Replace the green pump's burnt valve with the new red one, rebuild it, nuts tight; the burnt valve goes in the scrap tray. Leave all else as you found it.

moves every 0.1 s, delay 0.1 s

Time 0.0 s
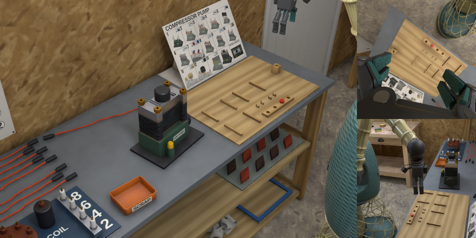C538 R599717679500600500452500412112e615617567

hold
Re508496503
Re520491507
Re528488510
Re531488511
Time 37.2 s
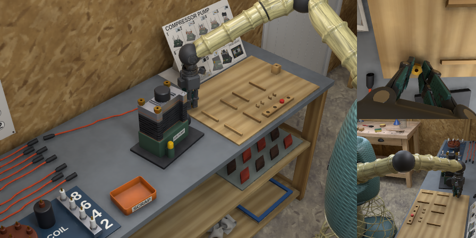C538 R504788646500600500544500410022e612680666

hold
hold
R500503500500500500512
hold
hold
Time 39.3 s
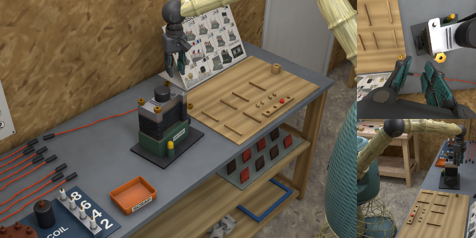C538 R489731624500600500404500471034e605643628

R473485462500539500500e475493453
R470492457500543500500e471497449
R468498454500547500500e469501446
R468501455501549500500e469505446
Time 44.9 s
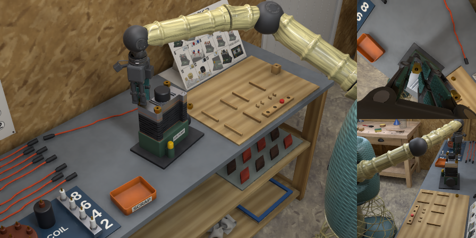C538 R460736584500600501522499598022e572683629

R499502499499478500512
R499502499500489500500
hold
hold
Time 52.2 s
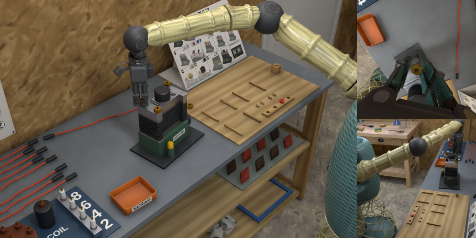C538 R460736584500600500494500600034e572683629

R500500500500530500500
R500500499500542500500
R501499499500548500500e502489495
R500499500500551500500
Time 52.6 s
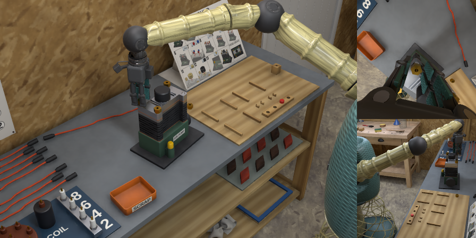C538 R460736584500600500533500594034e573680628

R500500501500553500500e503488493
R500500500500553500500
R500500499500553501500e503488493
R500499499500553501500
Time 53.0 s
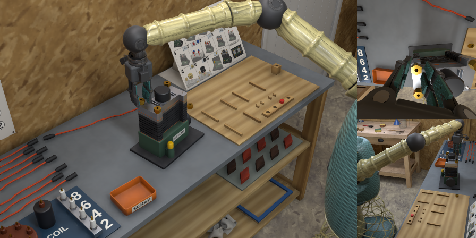C538 R460736584500600500591500542034e574675625

R501500500500553500500
R500499500500554500500e502486489
R500499499500554500500
R500499500500553500500e502487487
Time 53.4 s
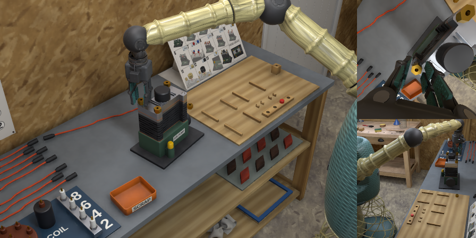C538 R460736584500600500593500462034e575669621

R500499500500553500500
R500499500500554500500e502486485
R500500499500555500500
R500500499501555500500e502486483
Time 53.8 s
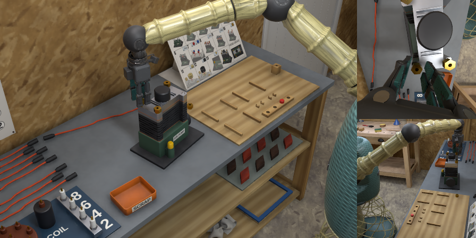C538 R460736584500600500536500407034e576663614

R500499500501556500500
R500499500500556500500
R501499500500556500500e502487479
R500499499500556501500
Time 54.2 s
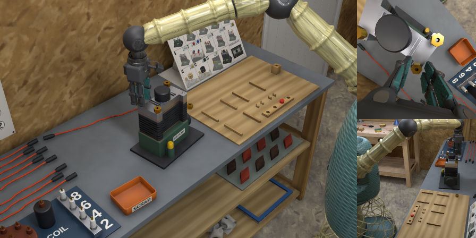C538 R460736584500600500453500412034e577656606

R500500499500556500500
R500499500500556500500e500490476
R500499499500555500500
R501500500500554500500
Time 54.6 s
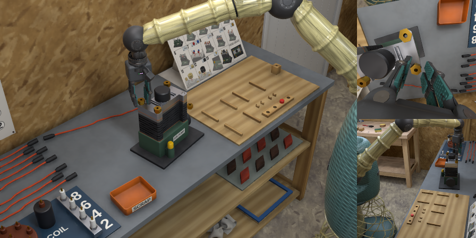C538 R460736584500600500402500478034e577651595

R500500500501549500500e500493476
R500499499501541500500
R500500500500532500500
R500499500500521500466
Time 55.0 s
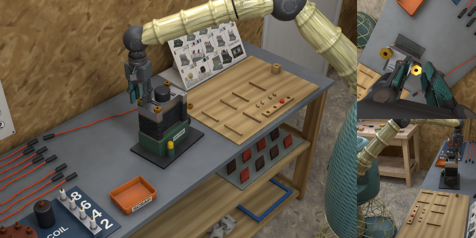C538 R460736584500600500413500549034e577648585

R500499500500510500500
hold
hold
R500500499500494500500
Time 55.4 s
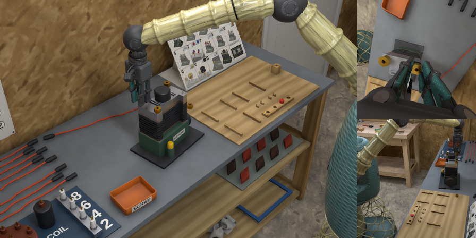C538 R460736584500600500425500566022e576648582

R500500499500480500500
R500501499500465500500e501504520
R500501499500453500500
R500501499499446500500
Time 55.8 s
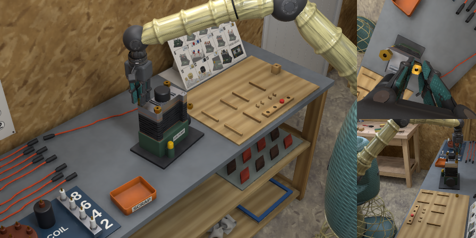C538 R460736584500600500409500542022e577648586

R500501499499444500500e501510530
R500501499499443500500
R499501499499443500500
R499501499499443499500e498515528
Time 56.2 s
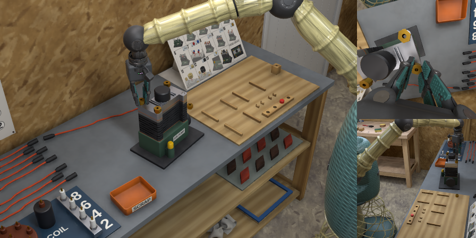C538 R460736584500600501407500462022e577652597

R499501499499443499500
R499501499499443500500
R499501499499443500500e498516523
R499501499499443500500
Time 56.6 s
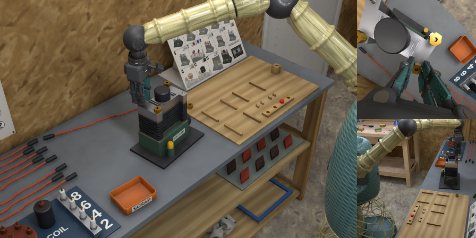C538 R460736584500600500468500405022e577657607

R500502499499443500500e498517521
R500502499499444500500
R500502499499445500500e497517518
R499502499499445500500
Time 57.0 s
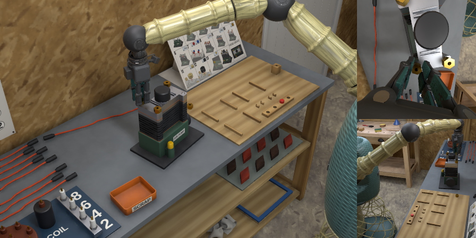C538 R460736584500600500550500413022e576664615

R499502499499445500500
R499502499500446500500e497517514
R500502499500446499500
R500502499499446499500
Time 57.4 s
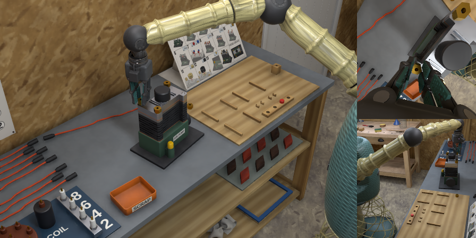C538 R460736584500600501597501477022e575670621

R500502499499446499500e497517512
R500502499499446500500
R500502500499446499500e497516510
R500502499500446499500
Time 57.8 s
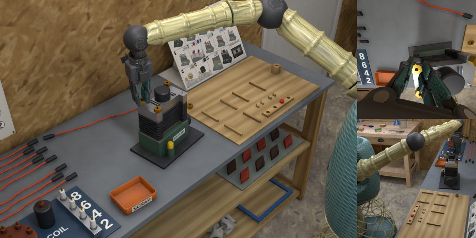C538 R460736584499600500584500554022e574676626

R500502499500449500500e497514508
R500502499499453500500
R500502499499462499500
R500502499500472499512
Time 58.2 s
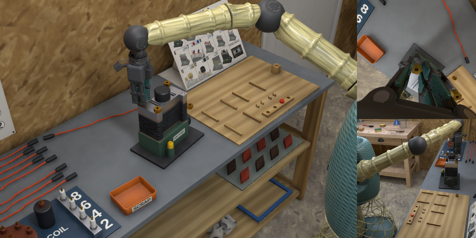C538 R460736584499600500523500597022e573681629

R500502499500484500500
Re499506503
hold
R500499501500499500500
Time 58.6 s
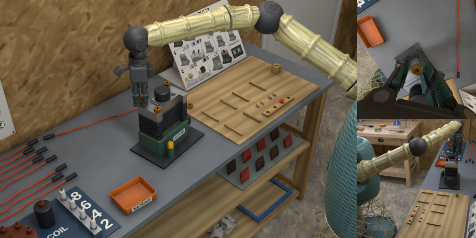C538 R460736584500600500497500600034e572683629

hold
hold
hold
R500500500500515500500
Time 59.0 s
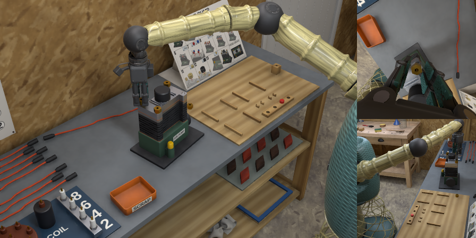C538 R460736584500600500496500600034e572683630

R500500499500530500500
R500499499500541500500e501492496
R500500500500548500500
R500500501500551500500
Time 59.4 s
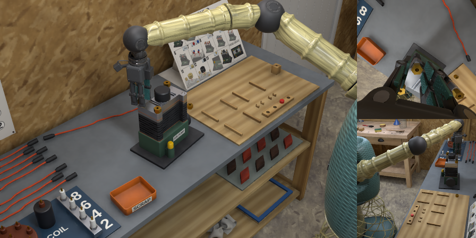C538 R460736584500600500544500590034e572681628

R500499500500551500500e503488493
R500499499500551501500
R500501499500552501500e503488493
R500499499500553500500
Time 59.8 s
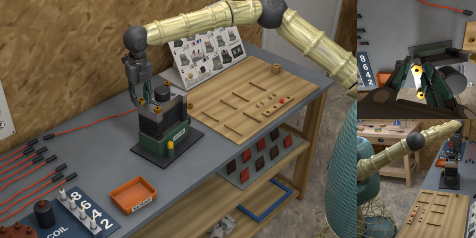C538 R460736584500600500595500533034e574675625

R500499499500553500500e502487490
R500499500500553500500
R501500500500554500500e503487489
R500499500500554500500
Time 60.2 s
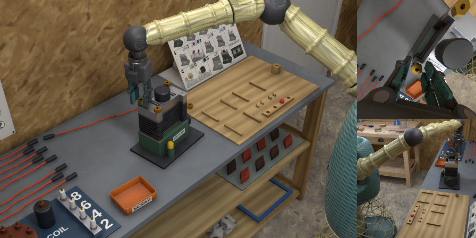C538 R460736584500600500589500453034e575669621

R500500500500554500500
R500499500500554500500e502485486
R501499499500554500500
R500499500501554500500e502487484
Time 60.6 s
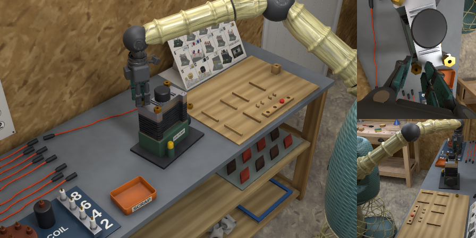C538 R460736584500600499526499403034e576663615

R500500500501554500500
R500500499500554500500
R500499500500554500500e502487480
R500499500500554501500
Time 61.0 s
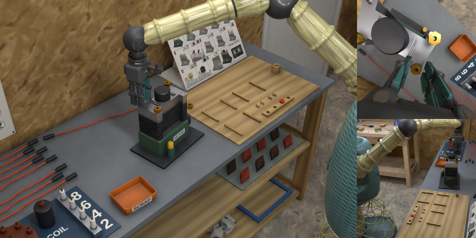C538 R460737584500600500446500416034e577657606

R500500500500554500500e501489479
R500499499500554500500
R500499499501554500500
R501499499501550500500e500491477
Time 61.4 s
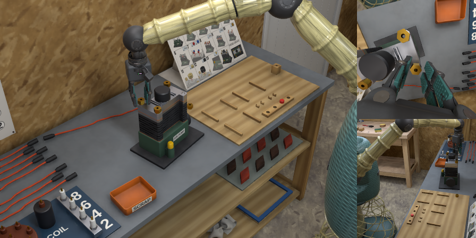C538 R460737584500600500401500483034e577652597

R500499500500545500500
R500500501500536501500
R500500500500527500466
R501499499500516500500
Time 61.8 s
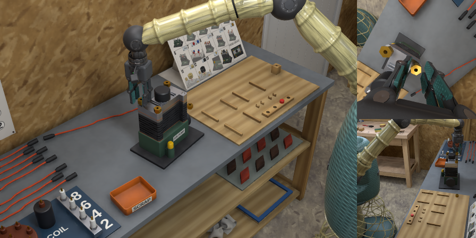C538 R460737584500600500410500544034e577649587

R500500500
hold
hold
R500500500500489500500
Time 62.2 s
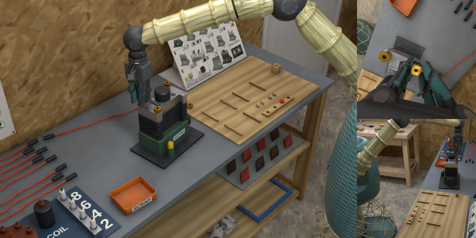C538 R460736584500600500415500552024e577648585

R500500500500475500500
R500500500500462500500e501506521
R500500500500452500500
R500501500500447500500
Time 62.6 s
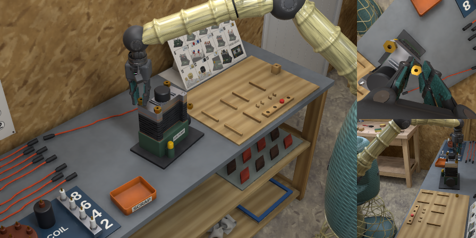C538 R460736584500600500401500511024e577649590

R500501500500446500500e500511528
R500501499499446499500
R500501500499446499500
R500501499499446500500e499513524
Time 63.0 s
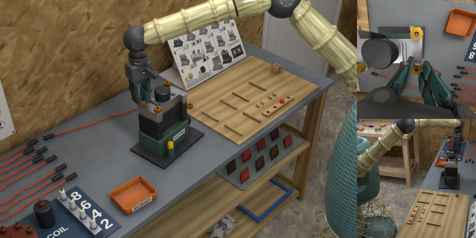C538 R460736584500600500424500435022e577654601

R500501499499446500500
R500501499499446499500e498516521
R499501499500445500500
R499501499499445500500e497516519
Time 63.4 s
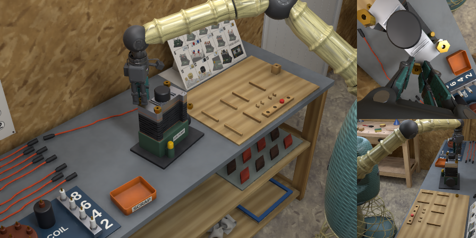C538 R460736584500600500497500400022e576659610

R499501499499446500500
R500501499500446500500e497516517
R500501499500446500500
R500501499499446499500
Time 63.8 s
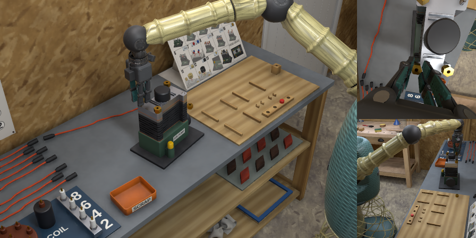C538 R460736584500600501571501430022e576665617

R500501499499446499500e496518514
R500502499499446499500
R500502499499447500500
R500502499500448500500e497515510
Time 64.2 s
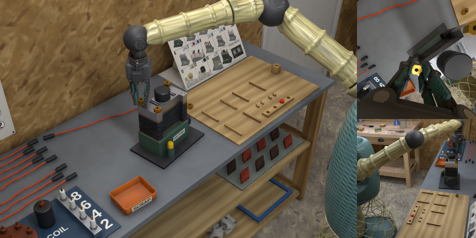C538 R460736584500600500600500505022e574672623

R500502499500449499500
R500502499499449499500
R500502499499448499500e496515508
R500502499500450500500
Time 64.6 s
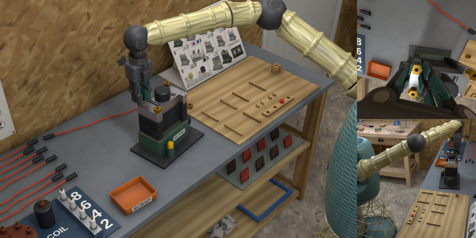C538 R460736584500600500567500574022e573677626

R500502499500454500500e497512506
R500502499500461499500
R500502499500470499500
R500502499500480500512
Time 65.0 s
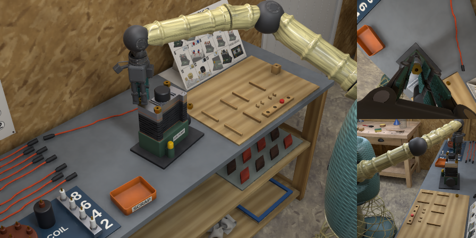C538 R460736584500600500509500600022e572682629

hold
hold
hold
hold
hold
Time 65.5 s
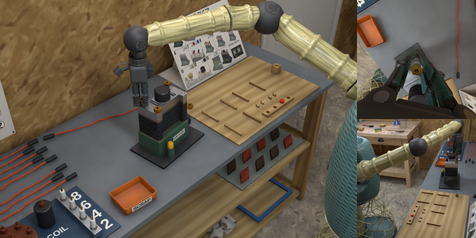C538 R460736584499600500497500600034e572683629

R500500500500514500500e499501500
R500500500500530500500
R500500500500542500500
R500499499500549500500e502489494
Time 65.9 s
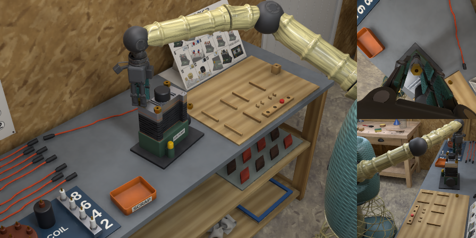C538 R460736584500600500527500596034e572682629

R500499499500552500500
R500500500500552500500e503489494
R500499500500552501500
R500500500500552501500e503488493
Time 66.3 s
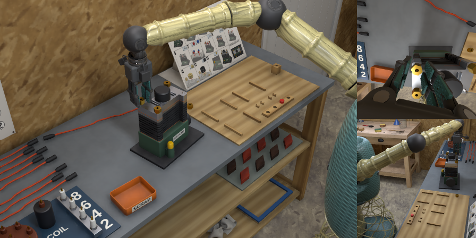C538 R460736584500600500587500549034e573677626

R500499500500552500500
R500500500500552500500e502487490
R500499500500553500500
R501500500500553500500e502487490
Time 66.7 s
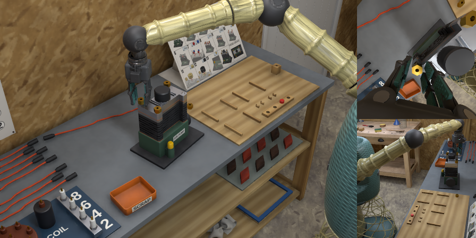C538 R460736584500600500596500471034e574671622

R500499499500553500500
R500500499500553500500
R500499500501554500500e503486486
R501499500500555500500
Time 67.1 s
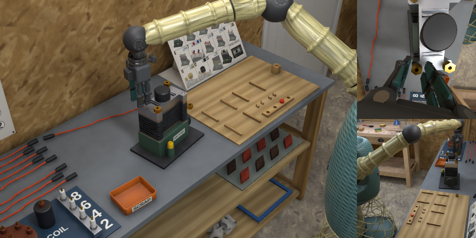C538 R460736584500600500545500411034e575665616

R500500500500555501500
R500499500500555500500e502486482
R500499499500552500500
R500500500500547500500
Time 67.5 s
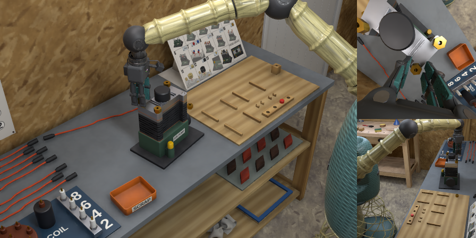C538 R460736584500600500464500407034e576659609

R500499500500539500500e501491485
R500499499500529500500
R500500500500518500466
R500500500501508500500
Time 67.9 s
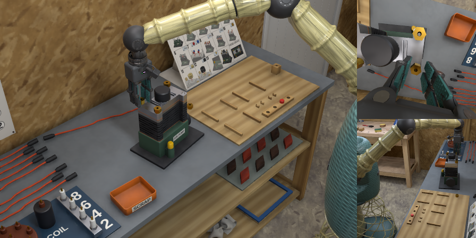C538 R460736584500600500421500438034e577655603

hold
hold
R500499499500491500500
R500499499500477500500e500507513
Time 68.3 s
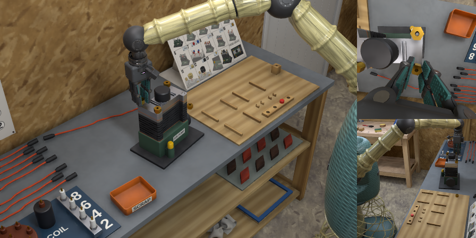C538 R460737584500600500420500440022e577654601

R500499499500462500500
R500500499499451500500
R500500499499446500500e498514521
R500500499500445499500
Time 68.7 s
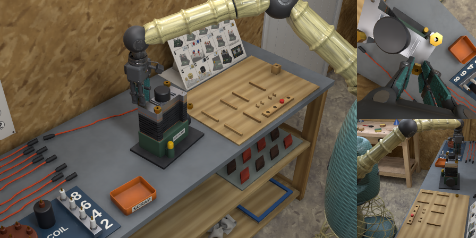C538 R460736584500600500468500405022e577657607

R500500499500444499500e497517520
R500500499499444500500
R500500499499444500500
R500500499500445500500e497517515
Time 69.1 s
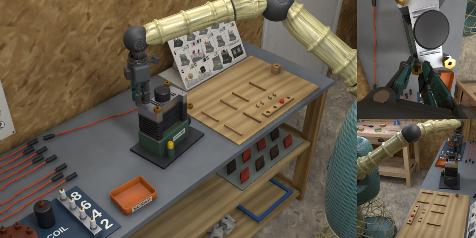C538 R460736584500600500550500413022e576664616

R500500499500447499500
R500500499499448499500
R500500499499447500500e497515513
R500500499499447500500
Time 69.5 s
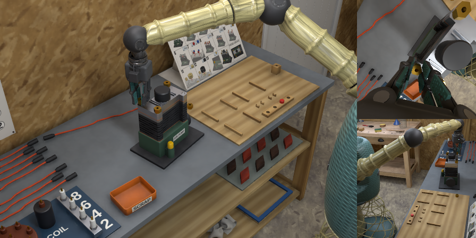C538 R460736584500600500597500476022e575670621

R500500500499448499500e496516511
R500500499500448499500
R500500499500447499500e497515508
R500500499500448500500
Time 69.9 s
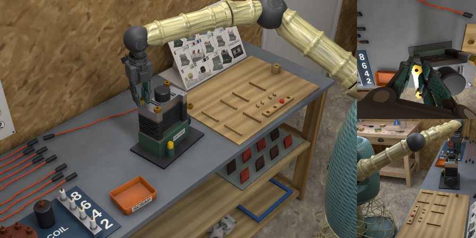C538 R460736584500600500584500553022e574676626

R500500499499452499500
R500501499500459499500e497512505
R500501500500468500500
R500500500499479500500
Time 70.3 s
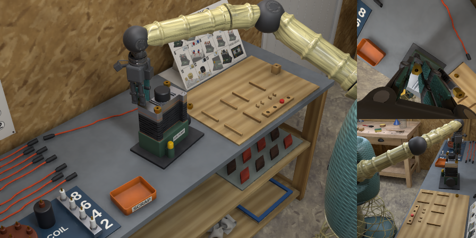C538 R460736584500600501532500595022e572681628

R500499500
R500497499500498500500
R500496499
R500496499
